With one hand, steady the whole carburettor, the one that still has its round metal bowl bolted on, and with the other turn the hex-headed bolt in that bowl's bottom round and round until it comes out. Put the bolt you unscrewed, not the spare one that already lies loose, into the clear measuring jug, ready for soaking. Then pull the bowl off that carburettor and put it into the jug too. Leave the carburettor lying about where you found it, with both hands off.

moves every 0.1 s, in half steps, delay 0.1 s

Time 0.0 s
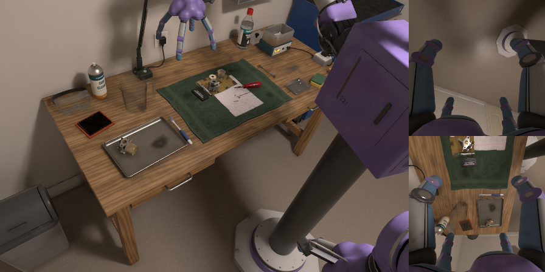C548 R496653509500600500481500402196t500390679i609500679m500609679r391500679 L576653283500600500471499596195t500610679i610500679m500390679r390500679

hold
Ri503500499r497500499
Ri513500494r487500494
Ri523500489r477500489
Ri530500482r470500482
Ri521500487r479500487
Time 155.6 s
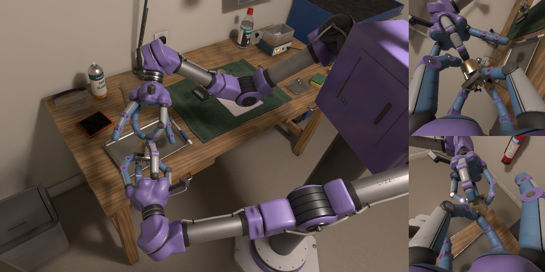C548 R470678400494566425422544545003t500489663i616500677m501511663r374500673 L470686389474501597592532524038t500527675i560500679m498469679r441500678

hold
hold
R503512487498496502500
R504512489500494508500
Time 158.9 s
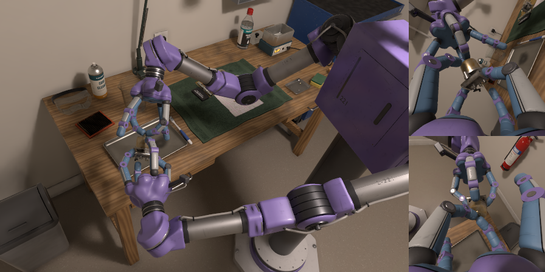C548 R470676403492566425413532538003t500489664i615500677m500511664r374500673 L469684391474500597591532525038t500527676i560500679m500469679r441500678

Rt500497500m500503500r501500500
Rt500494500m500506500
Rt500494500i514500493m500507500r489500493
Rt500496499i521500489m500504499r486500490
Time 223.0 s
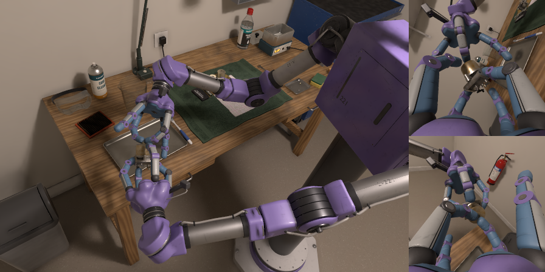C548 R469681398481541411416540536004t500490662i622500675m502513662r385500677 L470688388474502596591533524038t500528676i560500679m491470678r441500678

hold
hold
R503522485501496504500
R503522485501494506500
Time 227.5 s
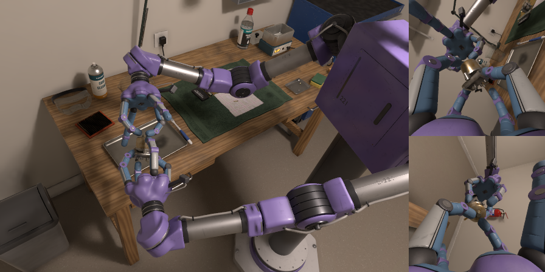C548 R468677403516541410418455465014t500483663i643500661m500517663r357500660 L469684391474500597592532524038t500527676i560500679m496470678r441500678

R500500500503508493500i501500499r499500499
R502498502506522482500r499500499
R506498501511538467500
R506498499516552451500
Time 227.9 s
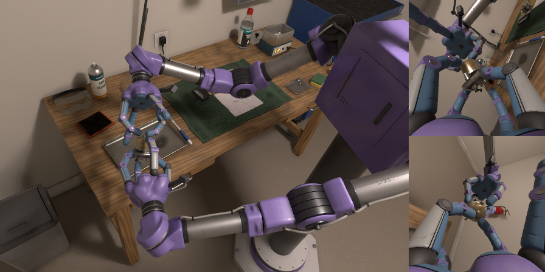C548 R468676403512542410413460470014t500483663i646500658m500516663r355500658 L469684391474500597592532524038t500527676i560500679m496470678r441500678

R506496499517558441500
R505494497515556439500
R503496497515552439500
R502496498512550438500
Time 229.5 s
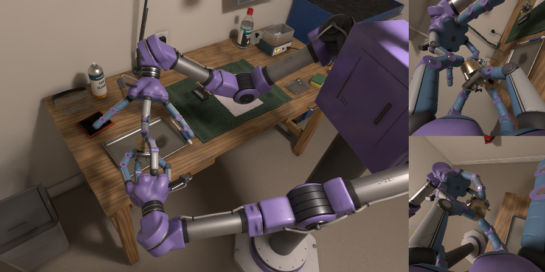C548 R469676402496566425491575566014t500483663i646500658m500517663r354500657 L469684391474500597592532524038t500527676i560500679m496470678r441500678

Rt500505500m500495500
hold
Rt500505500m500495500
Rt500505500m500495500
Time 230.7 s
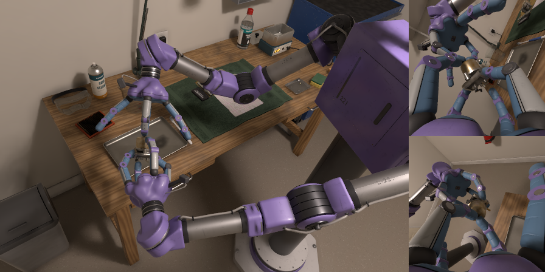C548 R469676402496566425491575566003t500489663i636500665m500511664r364500665 L469684391474500597592532524038t500527676i560500679m496470678r441500678

Ri492500505r508500505
Ri492500505r508500505
R500500500500492510500i492500505r507500504
R502500500501482522500i491500505r508500504
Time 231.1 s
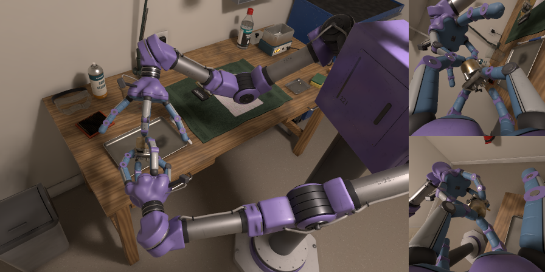C548 R469675402496566425490574566003t500489664i626500672m500511664r374500672 L469684391474500597592532524038t500527676i560500679m496470678r441500678

R502500500501472531500i493500504r507500504
R500500498503466538500
R500500498502458547500i497500501m500466462r505500503
R500500500503450557500
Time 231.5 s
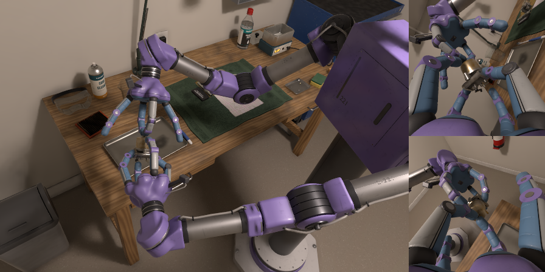C548 R469675402496566425458567561003t500489664i618500676m500511664r382500676 L469684391474500597592532524038t500527676i560500679m496470678r441500678

R500502500502444563500
R500502500503440569500i499500500
R500500500504438571500
R500500500504438571500
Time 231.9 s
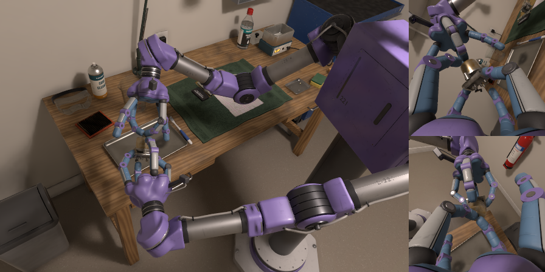C548 R469675402496566425412533534003t500489663i616500677m500511664r385500677 L469684391474500597592532524038t500527676i560500679m496470678r441500678

R500500500504438571500
R500500500504436571500
R500500500504436571500
R500502500504438571500
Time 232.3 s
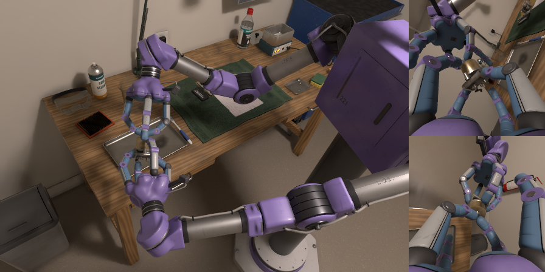C548 R469675402496566425402482489003t500489663i615500677m500511664r385500677 L469684391474500597592532524038t500527676i560500679m496470678r441500678

R500502500502438573500
R500500500502438573500
R500500500504438571500
R500500498504438571500
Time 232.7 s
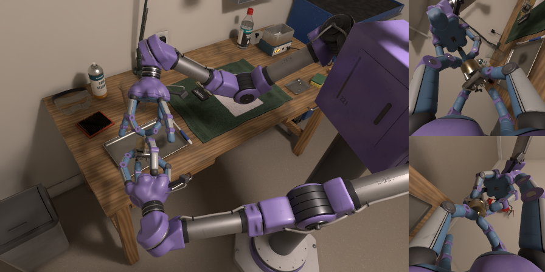C548 R469675402496566425440438450003t500489663i615500677m500511664r385500677 L469684391474500597592532524038t500527676i560500679m496470678r441500678

R500500498504438571500
R500500500504438573500t500523478m500465461
R500500500504438573500
R500500500504438571500
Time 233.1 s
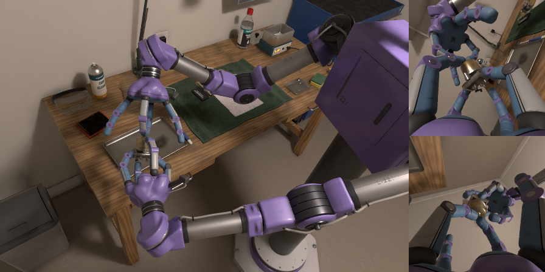C548 R469675402496566425506425434003t500489664i615500677m500511664r385500677 L469684391474500597592532524038t500527676i560500679m496470678r441500678

R500500500504438571500
R500500500504436573500
R500500500504436573500
R500500498504438571500
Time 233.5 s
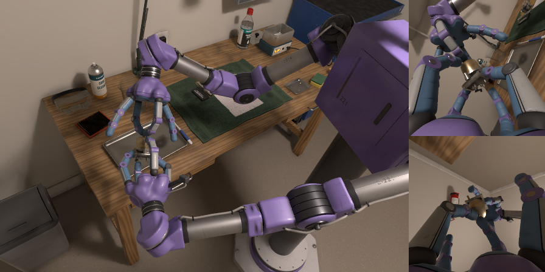C548 R469675402496566425570448451003t500489664i615500677m500511664r385500677 L469684391474500597592532524038t500527676i560500679m496469678r441500678

R500500500504438571500
R500500500502438571500
R500500500502438571500
R500500500504436573500
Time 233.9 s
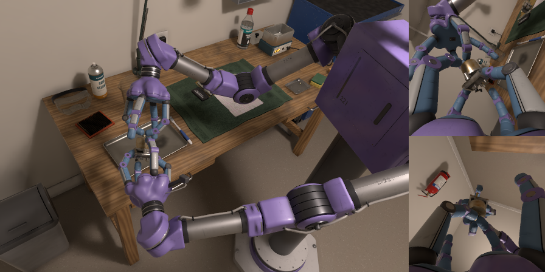C548 R469675402496566425599495491003t500489664i615500677m500511664r385500677 L469684391474500597592532524038t500527676i560500679m496469678r441500678

R500498502505436575500
R501498504503436575500
R501498504503434575500
R501496504503438569500
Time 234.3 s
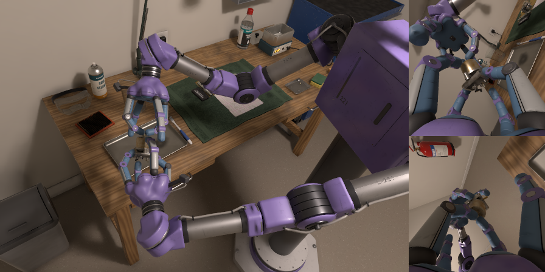C548 R469675403496566425580547536003t500489664i615500677m500511664r385500677 L469684391474500597592532524038t500527676i560500679m496470678r441500678

R501496504503450557500
R499496504501466541500
R499496504501482520500
hold
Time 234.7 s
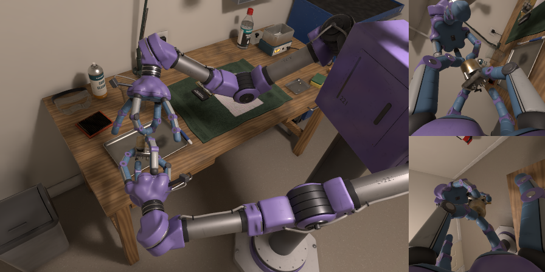C548 R469675403496566425542569558002t500489664i615500677m500511664r385500677 L469684391474500597592532524038t500527676i560500679m497470678r441500678

hold
R500498502
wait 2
R500502498t500519483m500470469
R499504494t500508494m500487490
R501504494t500499500m500501500
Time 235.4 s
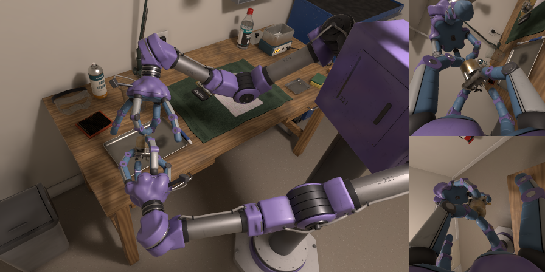C548 R469675403496566425541570559002t500489664i615500677m500511664r385500677 L469684391474500597592532524038t500527676i560500679m497470678r441500678

Rt500497500m500503500
Rt500495500m500505500
Rt500494500i514500493m500506500r486500493
Rt500497499i521500489m500504499r481500489
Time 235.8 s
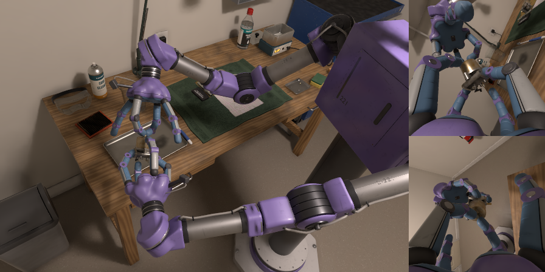C548 R469675402496566425541570559010t500485664i616500677m500515664r384500677 L469684391474500597592532524038t500527676i560500679m497470678r441500678

R500500500499504496500i520500488r478500486
R500500500499518480500i514500490m500500499r484500489
R500500500499534461500i505500496r488500491
R500500500497550443500i506500495
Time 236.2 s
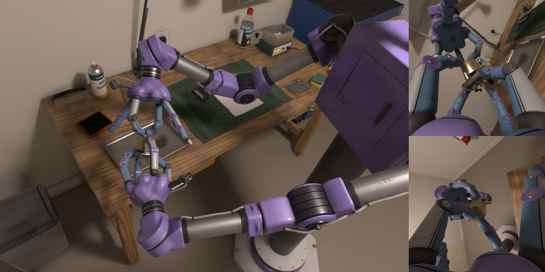C548 R469675402496566425553565554014t500483663i638500665m500517663r359500662 L469684391474500597592532524038t500527676i560500679m497470678r441500678

R500500500497560433500i505500496r497500497
R500500502496564427500i505500496
R500500500496564427500i505500496r498500498
R500500500496564427500r496500496
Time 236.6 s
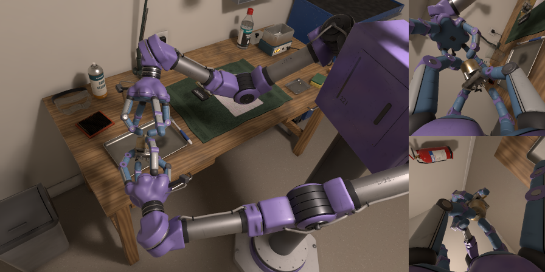C548 R469676402496566425594528519014t500483663i643500660m500517663r357500660 L469684391474500597592532524038t500527676i560500679m497470678r441500678

R500500500496564427500i502500498
R500500500498564427500
R500500500498562427500
R500498498496562427500
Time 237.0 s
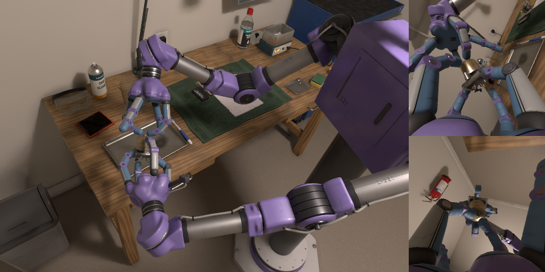C548 R469676402496566425593475472014t500483663i645500658m500517663r357500660 L469684391474500597592532524038t500527676i560500679m497470678r441500678

R500500500496564427500
R500500500498564427500
R500500500498564427500
R500500500496564427500
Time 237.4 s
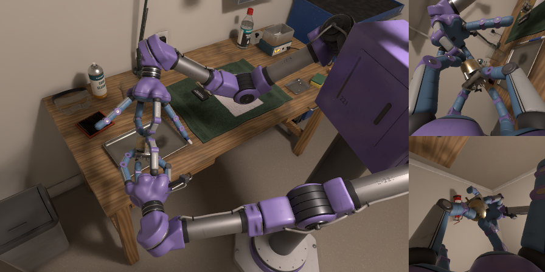C548 R469675402496566425545434440014t500483663i646500658m500517663r357500660 L469684391474500597592532524038t500527676i560500679m497470678r441500678

R500500500496564427500
R500500500496564427500
R500500500496564427500
R500500500496562427500
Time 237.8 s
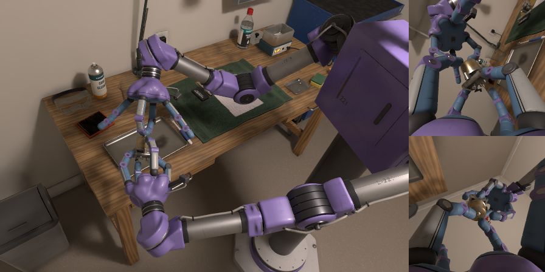C548 R469676402495566425474427437014t500483663i646500658m500517663r357500660 L469684391474500597592532524038t500527676i560500679m497470678r441500678

R500500500496562427500
R500500500496564427500
R500500500498564427500
R500500500498564427500
